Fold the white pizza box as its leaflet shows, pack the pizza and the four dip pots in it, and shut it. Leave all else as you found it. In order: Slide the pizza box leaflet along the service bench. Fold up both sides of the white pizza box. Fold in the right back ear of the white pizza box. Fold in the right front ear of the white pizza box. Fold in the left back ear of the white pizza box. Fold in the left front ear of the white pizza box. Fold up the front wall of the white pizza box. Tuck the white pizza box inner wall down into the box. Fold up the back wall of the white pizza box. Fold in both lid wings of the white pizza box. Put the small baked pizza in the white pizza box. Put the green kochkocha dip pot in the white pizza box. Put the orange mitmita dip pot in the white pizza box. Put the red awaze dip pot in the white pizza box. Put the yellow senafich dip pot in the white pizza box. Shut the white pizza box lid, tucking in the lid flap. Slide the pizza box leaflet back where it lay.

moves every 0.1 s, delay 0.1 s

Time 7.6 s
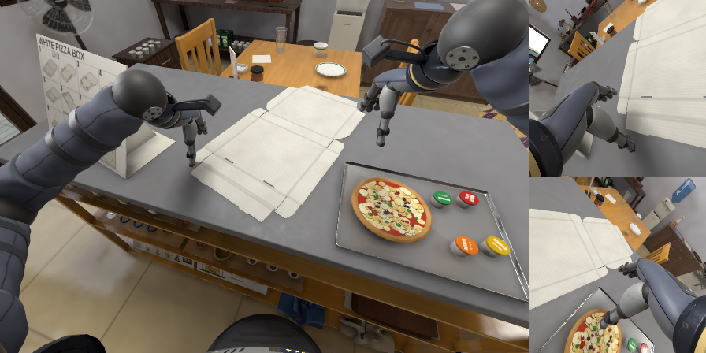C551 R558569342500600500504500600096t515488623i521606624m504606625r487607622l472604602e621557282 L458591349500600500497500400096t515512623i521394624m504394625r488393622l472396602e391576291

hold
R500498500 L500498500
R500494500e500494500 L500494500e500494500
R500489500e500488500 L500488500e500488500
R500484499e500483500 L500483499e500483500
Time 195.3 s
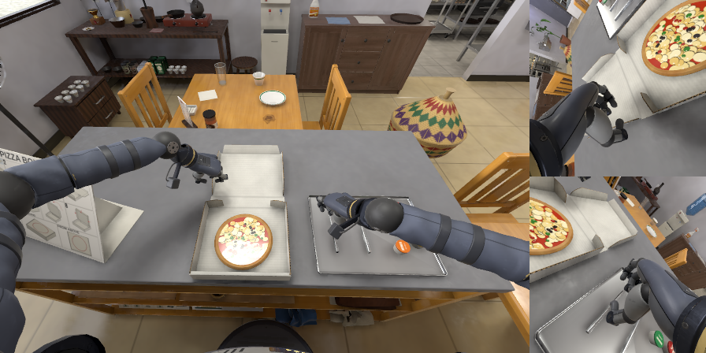C551 R551646326499600502459497591029t516517607i516577607m506544574r490540566l479539559e628583259 L453647364485597520402488484014t517474606i517433607m506457574r490459566l479461560e392572294

R552499501 L497506528509504496500e511511505
R553499500502500501500 L497506528509504496500e512511505
R553498500 L496506528509504495500e514514505
R553499500502500501500 L497507528508504495500
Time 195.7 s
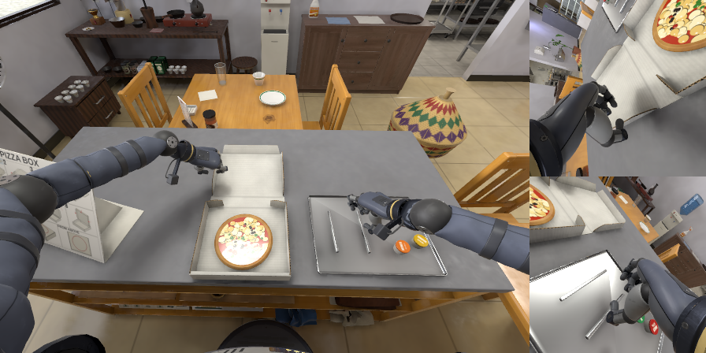C551 R575645326497600505459494591029t516517607i516577607m506544574r490540566l479539559e636569246 L452650377493594533401496490014t517474606i517433607m506457574r490459566l479461560e397577296

R549498501502500501500 L497506526508503496500
R530499501 L499504516505502498500
R510500500
hold
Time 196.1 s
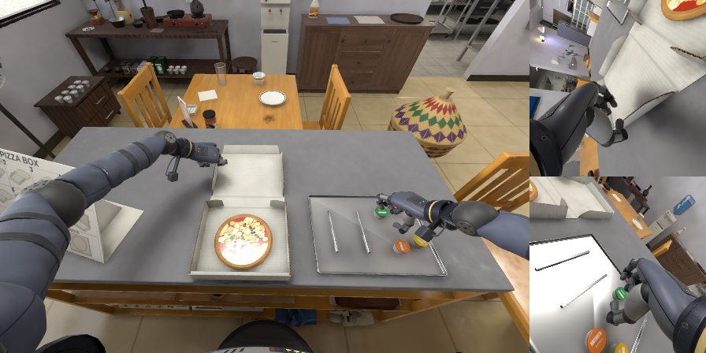C551 R594645327496600508459491591029t516517607i516577607m506544574r490540566l479539559e638561239 L451652388500591542400503494014t517474606i517433607m506457574r490459566l479461560e404583298

hold
hold
L500500500
Rt500500501i500501502
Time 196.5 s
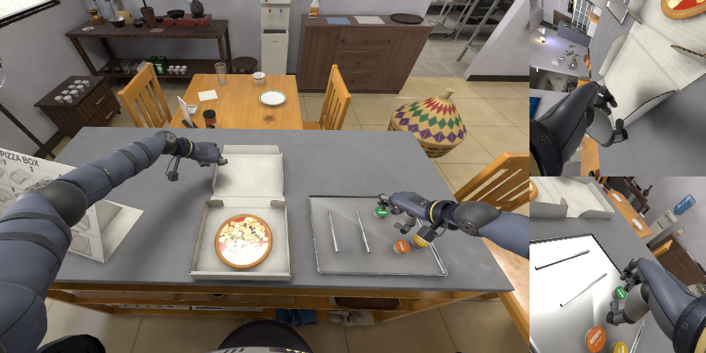C551 R594645327496600508459491591029t516517607i516577607m506544574r490540566l479539559e639561239 L451652388500591542400503495014t517474606i517433607m506457574r490459566l479461560e404583299

Rt501496508i498507510
Rt502487515i498517516
Rt498477515i499522514
Rt498477509i501517507
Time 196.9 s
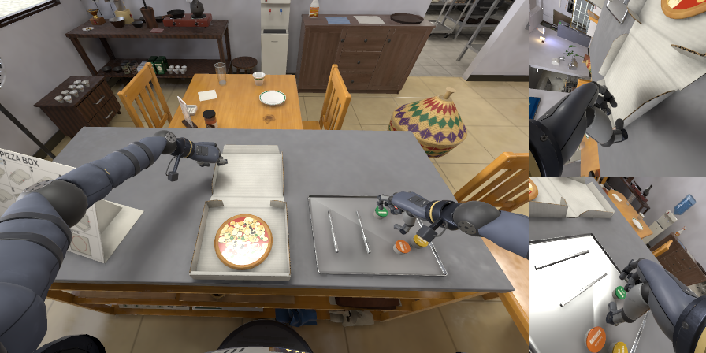C551 R594645327496600508459492591038t517512615i514586618m506544574r490540566l479539559e639561239 L451652388500591542400503495014t517474606i517433607m506457574r490459566l479461560e404583298

Rt499485502
Rt500494499i501504499
Rt500497499
hold
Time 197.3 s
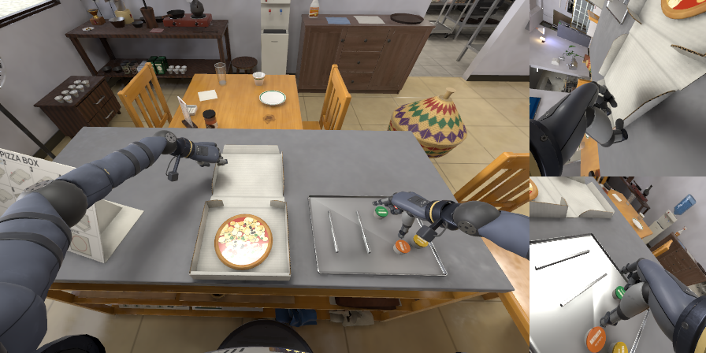C551 R594645327496600508459492591069t516490623i515603625m506544574r490540566l479539559e639561239 L451652388500591542400503495014t517474606i517433607m506457574r490459566l479461560e404583298

hold
hold
hold
R507505515t500514501i500492500
R514510530t500517501i500489500
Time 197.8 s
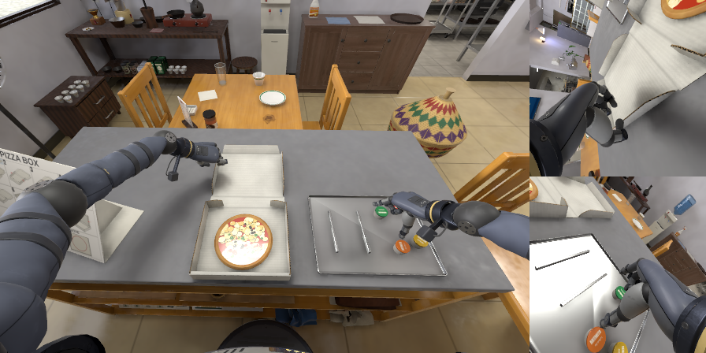C551 R595645327496600508459492591069t515488623i515602625m506544574r490540566l479539559e639561239 L451652388500591542400503495014t517474606i517433607m506457574r490459566l479461560e404583299

R517512535t500516501i500489500
R517512532t500513500i500489499e493512523
R510507520t500507500i500494500
Rt500505500i500494500
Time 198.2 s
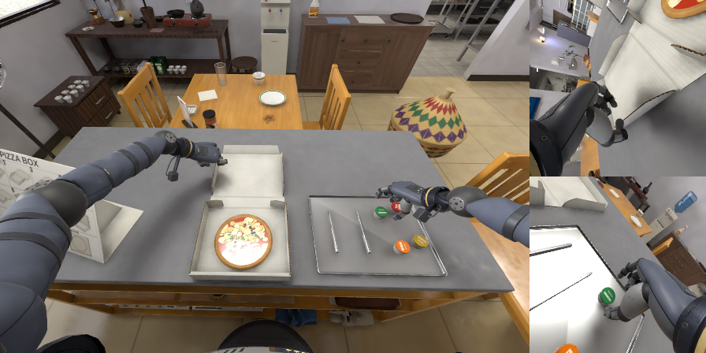C551 R601651341496600507459492591042t515508624i515587625m506544574r490540566l479539559e636568248 L451653388500591542400503495014t517474606i517433607m506457574r490459566l479461560e404583298

Rt500503500i500496500
Rt500507500i500492500m500500498r500500498l500500499
R501502500t500501500i500497500m500500499r501500500l501500500
R501511500t500501500i500497500m499500500
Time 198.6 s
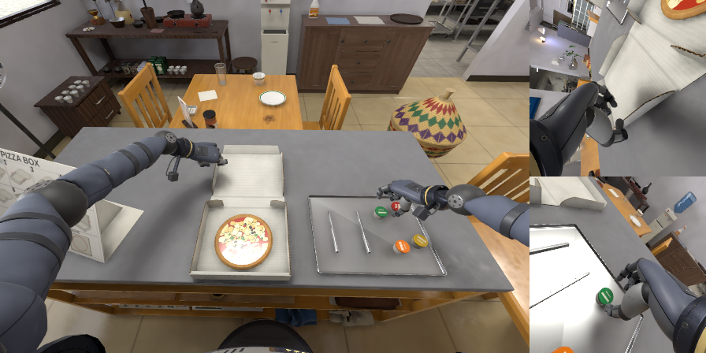C551 R602651342496600508459492591032t515514624i515580625m506544574r490540565l478539559e636568250 L451652388500591542400503495014t517474606i517433607m506457574r490459566l479461560e404583299

R501520500t500503500i500495500m500500501r500500501l500500501
R501524500i500495500l500500501
R500523500501500500500t500504500i500495500
R501514500t500504500i500496500
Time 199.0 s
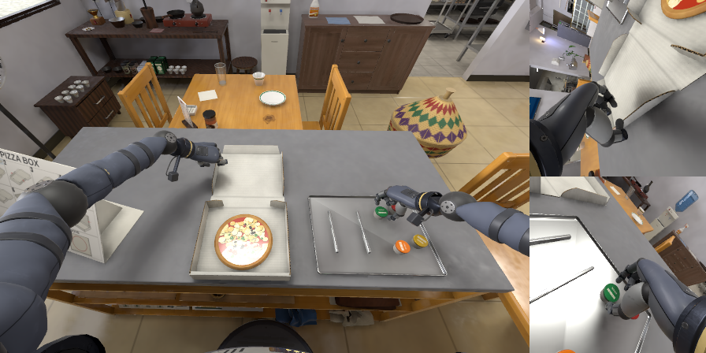C551 R602659342496600508459491591027t515517624i515575625m506544574r490540566l479539560e634572251 L451652388500591542400503495014t517474606i517433607m506457574r490459566l479461560e404583298

Rt500504500i500496500
R500500500t500504500i500496500
Rt500499500i500499500
Rt500504499i500496499l500500499
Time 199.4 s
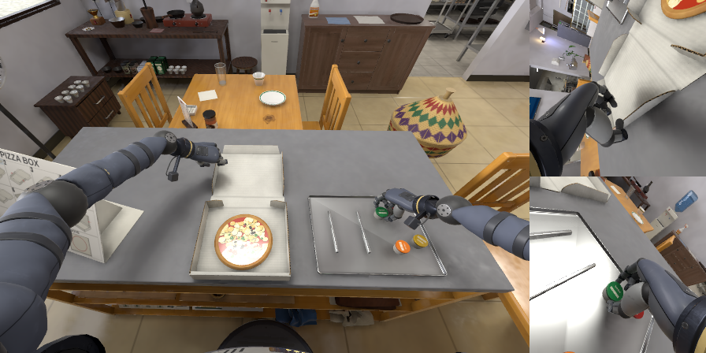C551 R602662342496600508459491591023t515520624i515572625m506544574r490540566l479539560e633574252 L451652388500591542400503495014t517474606i517433607m506457574r490459566l479461560e404583298

Rt500509498i501491498m500500497r500500497l500500498
Rt500513498i501488498l501500497
R499497500i501489498m500500497r500500497
R493481500500499500500t501512498i501489498m500500497r500500497l501501497
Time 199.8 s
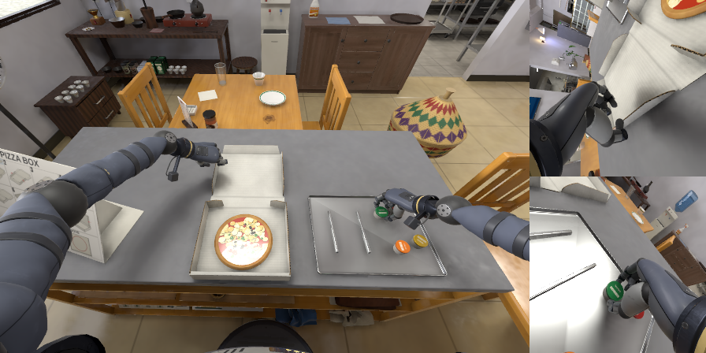C551 R602662342496600508459491591020t515522624i515570625m507544572r490540564l479539557e633574252 L451652388500591542400503495014t517474606i517433607m506457574r490459566l479461560e404583298

R485466499500498500500t501512498i501488497m500500497r500500497
R471465499500497500500t501512498i501488497m500500497r500500497l500500498
R457474499500495500500m500500497r500500497l500500498
R450484499500495500500
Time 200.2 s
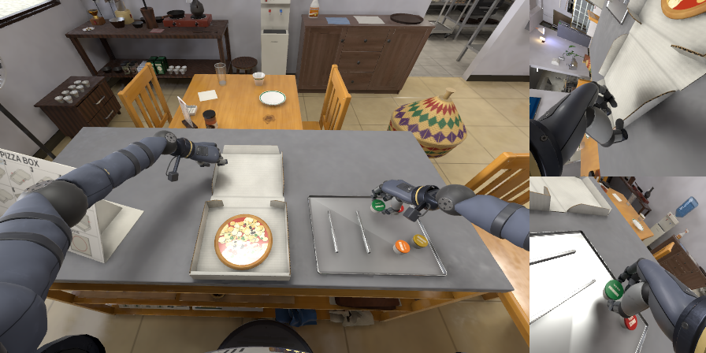C551 R593649342496600508455491589019t515523624i515569625m507544568r490540560l479540555e635570251 L451652388500591542400503495014t517474606i517433607m506457574r490459566l479461560e404583299

R449491499499496500500m500500497r500501497l500501498
R448496499499496500500e491512518
R447499498500496500500m500500497l500501498e488515521
R447500498500496500500e486518521
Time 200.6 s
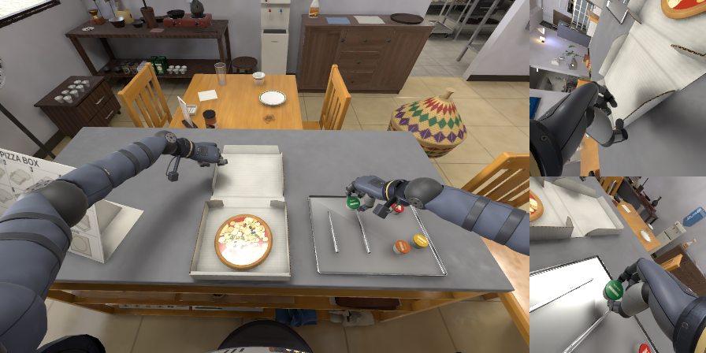C551 R570645341496600507449492586019t515523624i515569625m507544565r490541557l479541552e632573257 L451652388500591542400503495014t517474606i517433607m506457574r490459566l479461560e404583298

R447500498500496501500m500501498r500501499l500501499e483520522
R447500499500496501500e480521523
R447500498500496500500e477521524
R447500498500497500500r499502499e475520524
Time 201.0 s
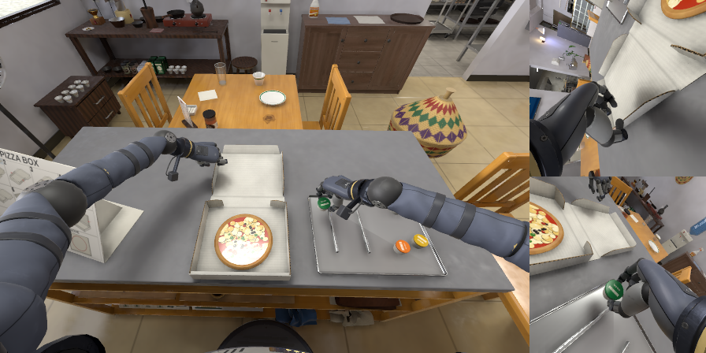C551 R546645341495600507444491583019t515523624i515569625m507545563r490541556l478542551e625582266 L451652388500591542400503495014t517474606i517433607m506457574r490459566l479461560e404583298

R447500498501497500500
R447500498501496500500
R448500499500496500500
R448500499500496500500
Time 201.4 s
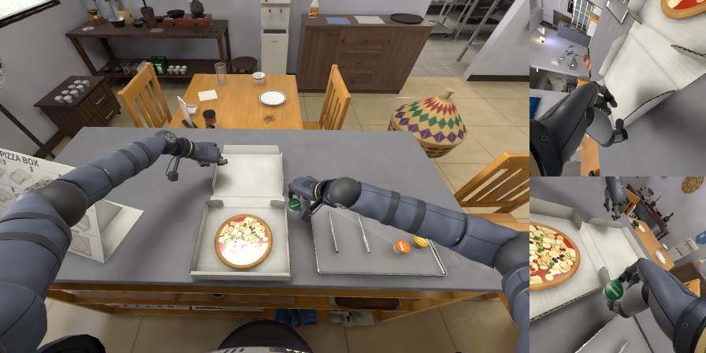C551 R523646340495600507440491580019t515523624i515569625m507545563r490543556l478542551e612591277 L451652388500591542400503495014t517474606i517433607m506457574r490459566l479461560e404583298

R447500498500496500500e462512523
R447500498500497500500e460510522
R447499499501497500500e458510520
R447500498500496500500
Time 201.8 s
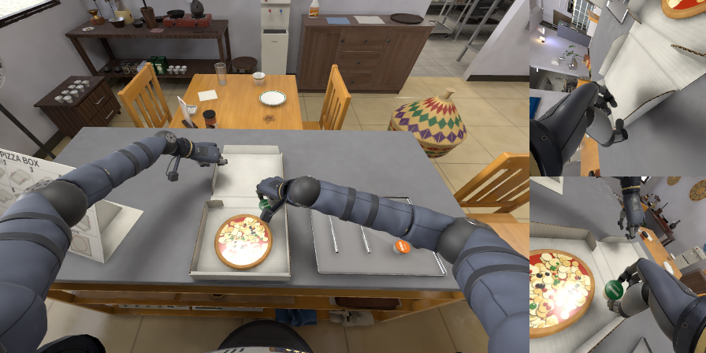C551 R499646339494600507436491576019t515523624i515569625m507545563r490543556l478542551e595597287 L451652388500591542400503495014t517474606i517433607m506457574r490459566l479461560e404583298

R448499498500496500500
R448499498501496501500
R448501498501497500500
R448505498500498500500e452501508
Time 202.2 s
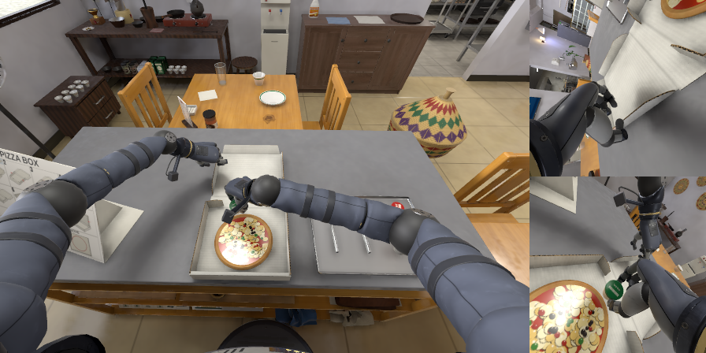C551 R476646339494600507431491572019t515523624i515569625m507545563r490543556l478542551e575600294 L451652388500591542400503495014t517474606i517433607m506457574r490459566l479461560e404583298

R452507498
R471505499
hold
hold
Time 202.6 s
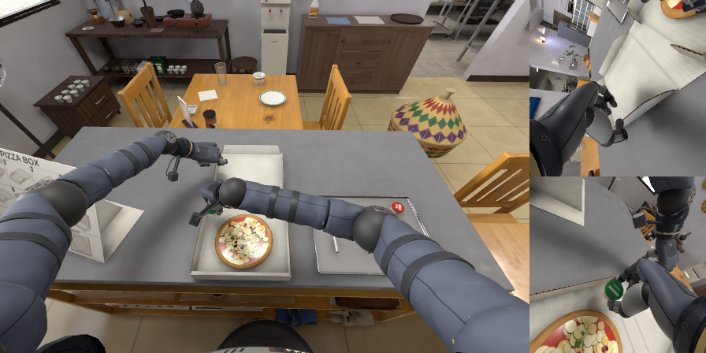C551 R460648338495600506430492571019t515523624i515569625m507545563r490543556l478542551e558601296 L452652388500591542400503495014t517474606i517433607m506457574r490459566l479461560e405583298

R502500500
hold
R499502500
R500516499
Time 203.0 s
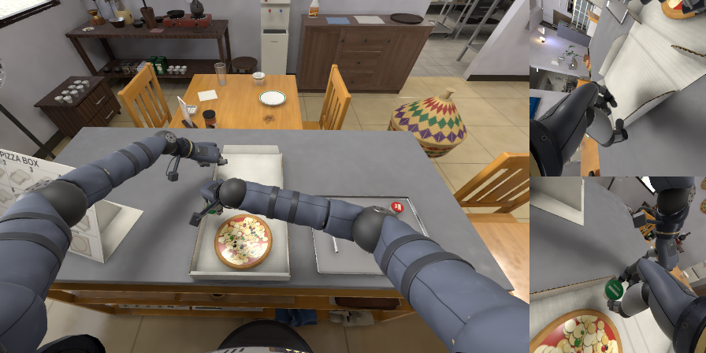C551 R459649338494600506431491571019t515523624i515569625m507545563r490543556l478542551e557601296 L451652388500591542400503495014t517474606i517433607m506457574r490459566l479461560e404583298

R501529499
R501530500
R501524500
R501514500
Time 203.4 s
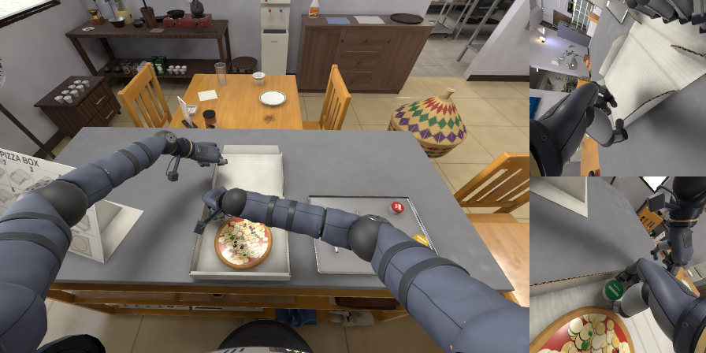C551 R459660338494600506430491571019t515523624i515569625m507545563r490543556l478542551e556605293 L451652388500591542400503495014t517474606i517433607m506457574r490459566l479461560e404583298

hold
hold
hold
hold
hold
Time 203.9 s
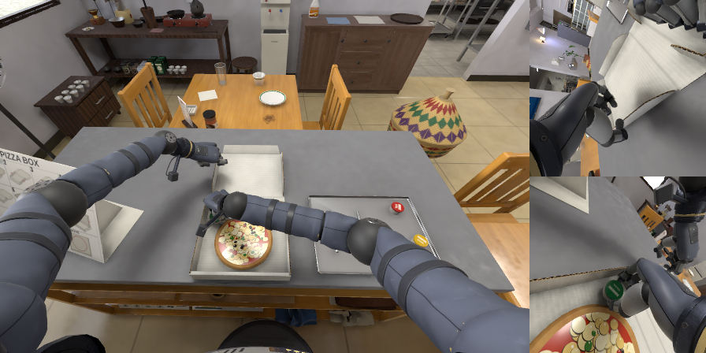C551 R460662338494600506431491571019t515523624i515569625m507545563r490543556l478542551e555606292 L451652388500591542400503495014t517474606i517433607m506457574r490459566l479461560e404583298

Rt500506499i501494499
Rt500501500i500499500
Rt500498500i500502500
Rt500497500i500503500
Rt500496500i500504500
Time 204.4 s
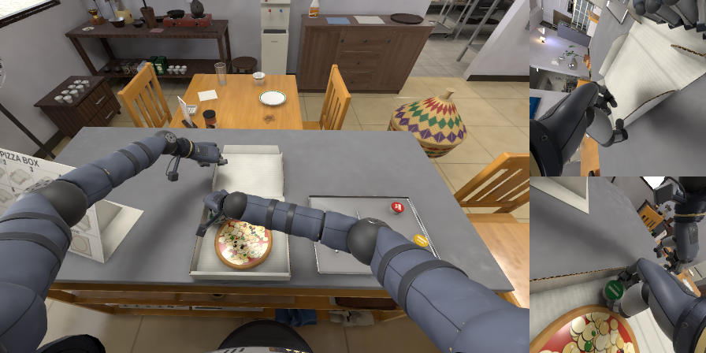C551 R460662338494600506431491571022t515521624i514571625m507545563r490543556l478542551e556606292 L451652388500591542400503495014t517474606i517433607m506457574r490459566l479461560e404583298

Rt500493500i500508500m500499503r500499502l500499501
Rt500492500i500509500m500499507r501497503l500500503
Rm500499509r500498506l500499503
R500500500t500495500r500499504l501498506
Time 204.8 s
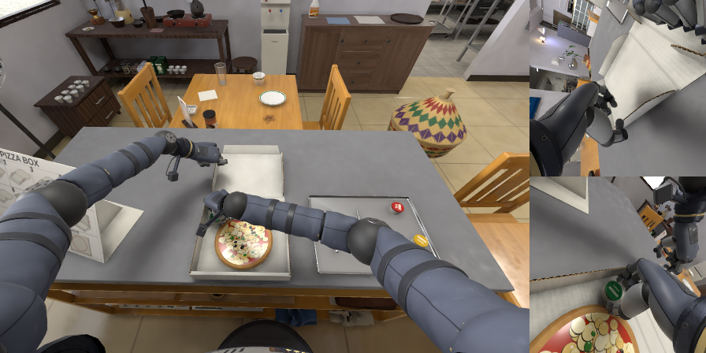C551 R460662338494600507431491571031t515515624i514579625m507544567r490541558l478541553e556606292 L451652388500591542400503495014t517474606i517433607m506457574r490459566l479461560e404583298

Rt500495500m500500505r500500503
Rr500500502l500500503
Rr500500502l500500502
Rt500496500r500500502
Rr500500502
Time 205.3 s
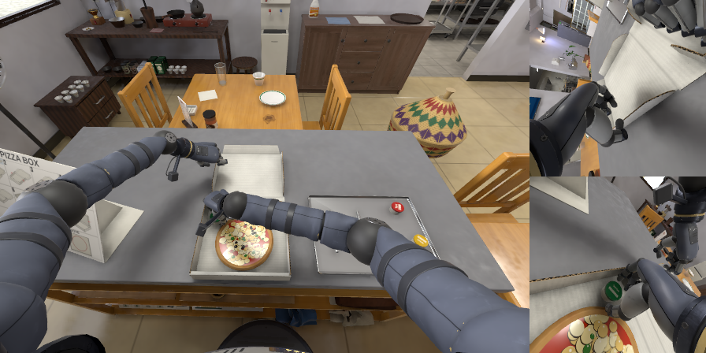C551 R460662338494600506431491571035t515512624i514581625m507544574r490540563l478540558e555606292 L451652388500591542400503495014t517474606i517433607m506457574r490459566l479461560e404583298

R500488499r500500502l501500501
R500466499r500500502e506487512
R512462498t500500501
R533479494500502500500t500502500
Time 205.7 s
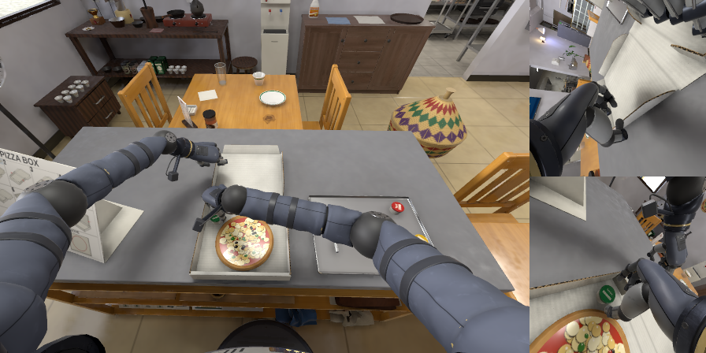C551 R460652338494600507430491571038t515509624i514581625m507544574r490540566l479539560e557603294 L451652388500591542400503495014t517474606i517433607m506457574r490459566l479461560e404583298

R549494492500504500500
R553499490500504500500
R552499490499504500500e548498486
R551499491499504500500e547495485
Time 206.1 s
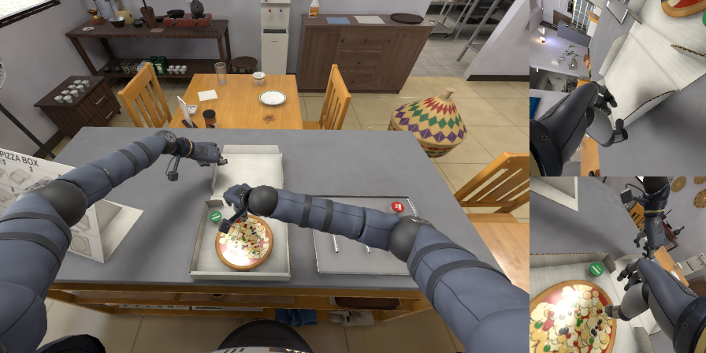C551 R480649334494600507434490575036t515511624i514581625m507544574r490540566l479539560e575603291 L451652388500591542400503495014t517474606i517433607m506457574r490459566l479461560e404583298

R551500490499504499500e546494482
R552500490500504499500e545493479
R552499491500504500500e544490477
R551499490499504500500e542487476
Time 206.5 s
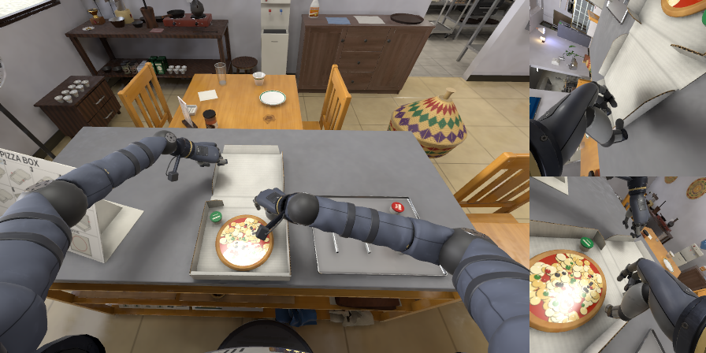C551 R504649330495600508439491579036t515511624i514581625m507544574r490540566l479539560e596601283 L451652388500591542400503495014t517474606i517433607m506457574r490459566l479461560e405583298

R551498490499504500500e541484474
R551498490500504500500e539482471
R551499491500504500500e537479470
R551499491500504500500
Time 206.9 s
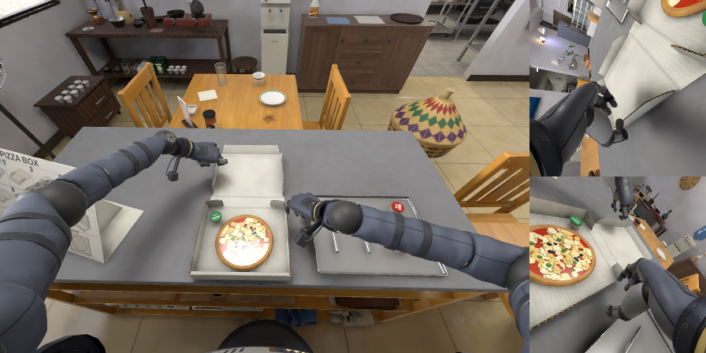C551 R526648326495600508444491583036t515511624i514581625m507544574r490540566l479539560e614594271 L451652388500591542400503495014t517474606i517433607m506457574r490459566l479461560e404583298

R551499490500504500500
R551499490499504500500
R551499491499504499500
R551498491500504499500
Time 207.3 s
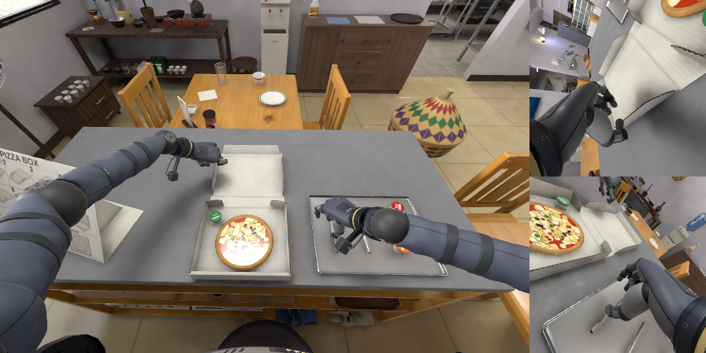C551 R549647322495600508450491586036t515511624i514581625m507544574r490540566l479539560e628583257 L451652388500591542400503495014t517474606i517433607m506457574r490459566l479461560e404583299

R551498491500504500500
R551499490500504500500
R551499491500504500500
R551499491499504500500
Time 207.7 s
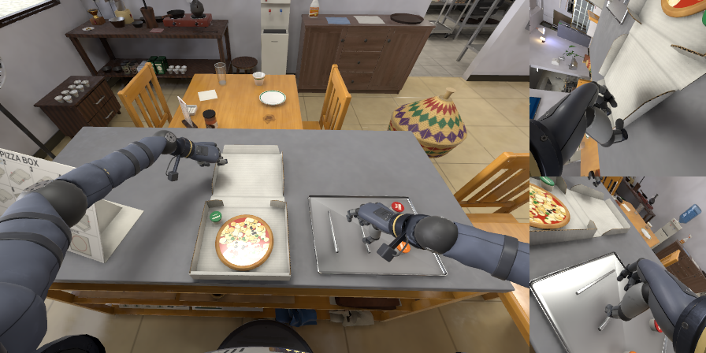C551 R572646318496600508455491589036t515511624i514581625m507544574r490540566l479539560e637569243 L451652388500591542400503495014t517474606i517433607m506457574r490459566l479461560e404583299

R551501490499504500500
R551506490500502500500
R544508492
R532506494
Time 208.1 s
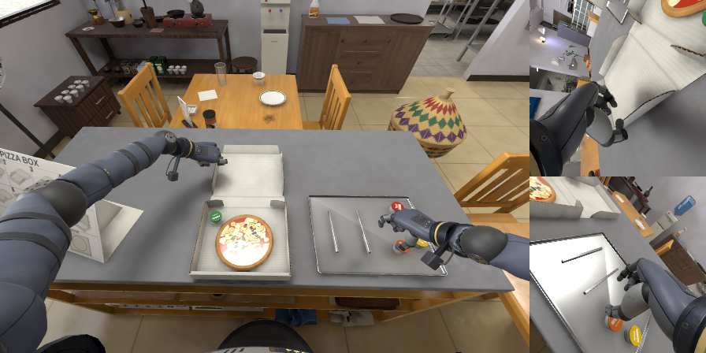C551 R595648314496600508459491591036t515511624i514581625m507544574r490540566l479539560e640556233 L451652388500591542400503495014t517474606i517433607m506457574r490459566l479461560e404583299

R523504496
R521504496
R521504496
R514503498
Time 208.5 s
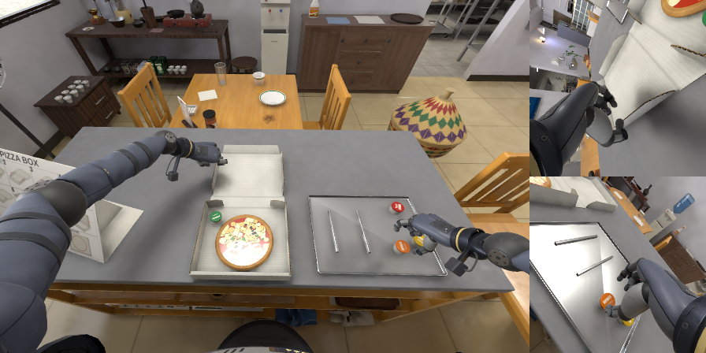C551 R605650311496600508459491591036t515511624i514581625m507544574r490540566l479539560e640553230 L451652388500591542400503495014t517474606i517433607m506457574r490459566l479461560e404583298

hold
hold
hold
hold
hold
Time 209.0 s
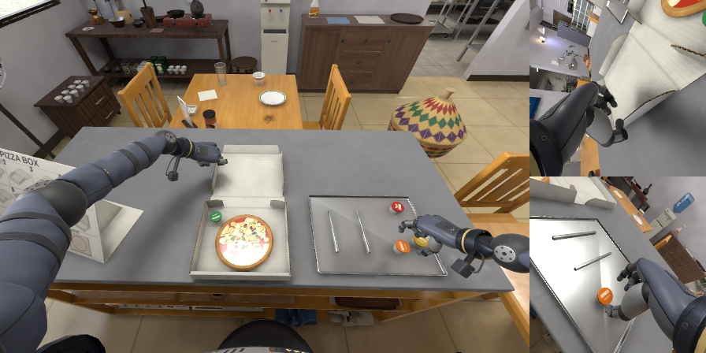C551 R608650311496600508459491591036t515511624i514581625m507544574r490540566l479539560e640552229 L451652388500591542400503495014t517474606i517433607m506457574r490459566l479461560e404583298

hold
R497499502500499500500
R493499504500497500500
R489500506500496500500
R485500509501495500500
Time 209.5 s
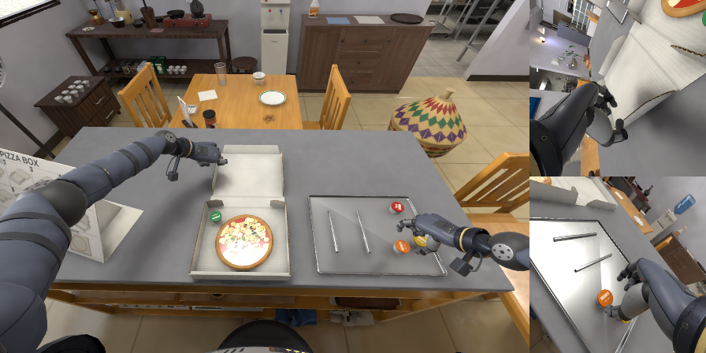C551 R606650312496600508457491590036t515511624i514581625m507544574r490540566l479539560e640553230 L451652388500591542400503495014t517474606i517433607m506457574r490459566l479461560e404583299

R481499511501494501500
R478499511500493501500
R476498512501493501500e498515507
R475498512502493501500e497520507
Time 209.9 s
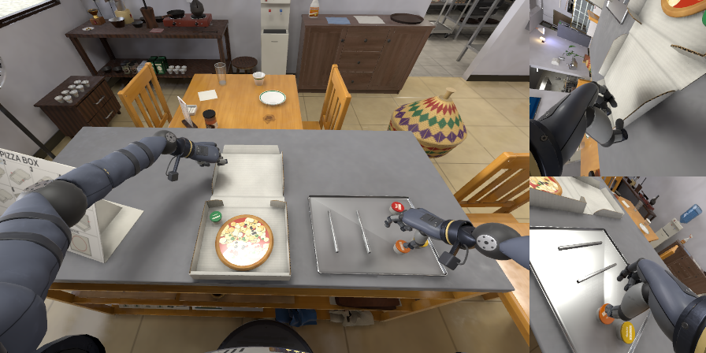C551 R598650317495600508449490585036t515511624i514581625m507544574r490540566l479539560e639558234 L451652388500591542400503495014t517474606i517433607m506457574r490459566l479461560e404583299

R474499511501493501500e496523507
R474496512502493502500e495525505
R476496511502494502500e494526503
R480496510502495502500e493527500
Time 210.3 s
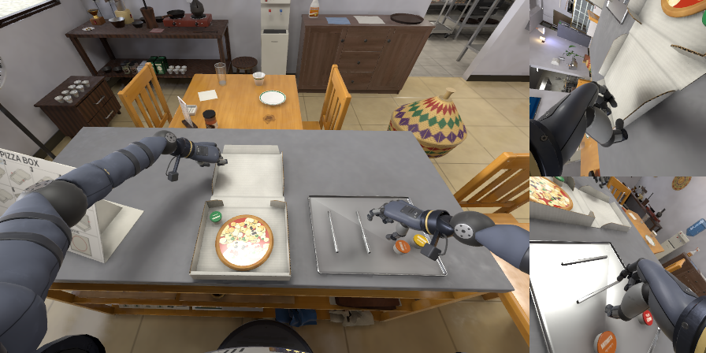C551 R587649322492599510440487579036t515511624i514581625m507544574r490540566l479539560e638568236 L451652388500591542400503495014t517474606i517433607m506457574r490459566l479461560e404583298

R484495509502497502500e492528497
R489496507502498502500e491528493
R495496505502500501500e490528490
R502497502502502501500e489527486
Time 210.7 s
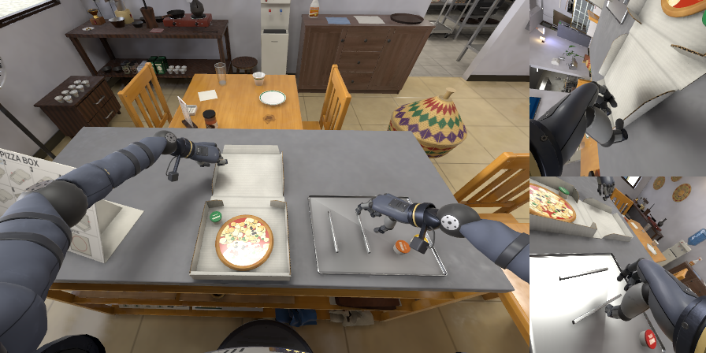C551 R579647326488599512436483575036t515511624i514581625m507544574r490540566l479539560e634580235 L451652388500591542400503495014t517474606i517433607m506457574r490459566l479461560e404583298

R507499500501503501500e489525484
R514500497500504500500e488523482
R519501494499506499500e487521479
R523502491499507499500e487518478
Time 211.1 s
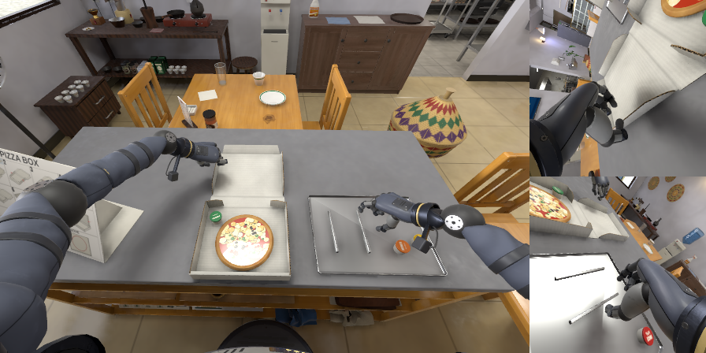C551 R582646326488598514440481578036t515511624i514581625m507544574r490540566l479539560e629591228 L451652388500591542400503495014t517474606i517433607m506457574r490459566l479461560e404583298

R526504488498507498500e488515478
R527505486497507498500e489513479
R527504484497507498500e489510479
R526504484497507498500e490508480
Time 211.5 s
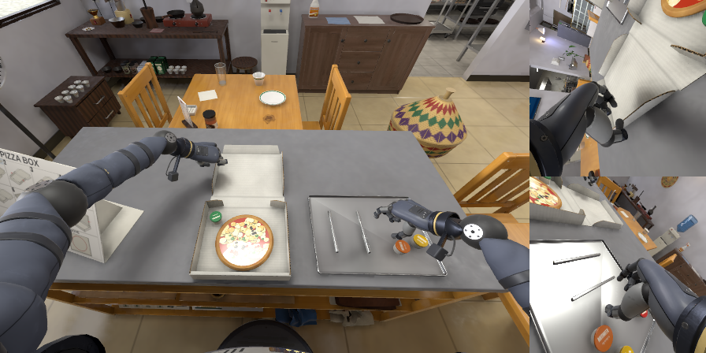C551 R594648321491599513448484584036t515511624i514581625m507544574r490540566l479539560e624598218 L451652388500591542400503495014t517474606i517433607m506457574r490459566l479461560e404583299

R524504484497506497500e491506483
R520504485497505498500e493504486
R516503488498504498500e495502489
R512502491499503498500e496501492
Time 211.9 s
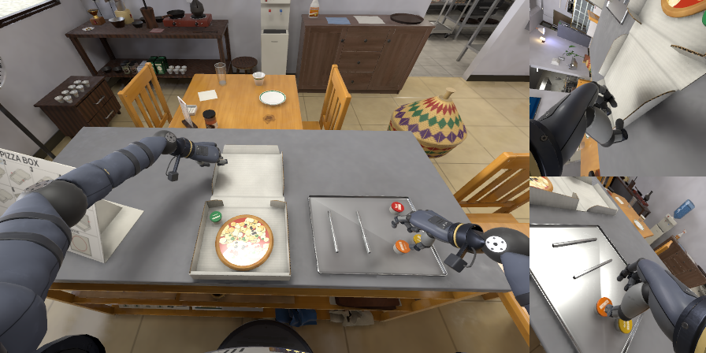C551 R604650314494599509456489589036t515511624i514581625m507544574r490540566l479539560e620601210 L451652388500591542400503495014t517474606i517433607m506457574r490459566l479461560e404583299

R506501494499502499500e497501495
hold
R500500500
hold
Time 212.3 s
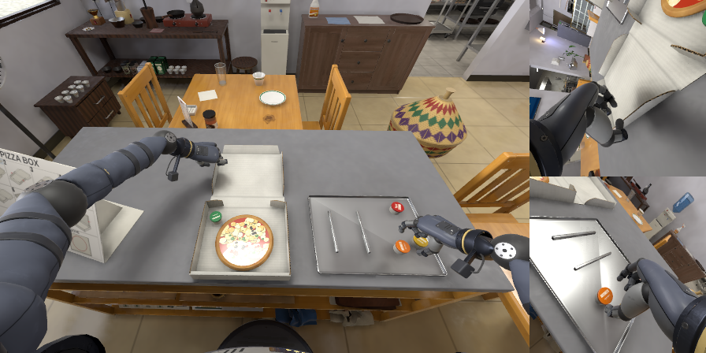C551 R608650311496600508459491591036t515511624i514581625m507544574r490540566l479539560e618602208 L451652388500591542400503495014t517474606i517433607m506457574r490459566l479461560e404583299

hold
R500507500t500503500i500496500
R500514499t500505500i500495500
R500517499i500495500
